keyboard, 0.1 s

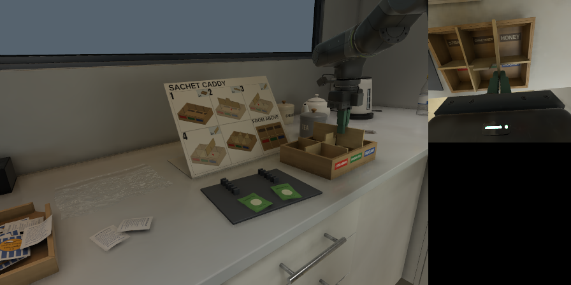R 392 202 744, 1 100 0, 83 -1 55, 4. Base. Camera 1203, -1 29 96, 100 5 0

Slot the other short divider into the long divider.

> f2 x4
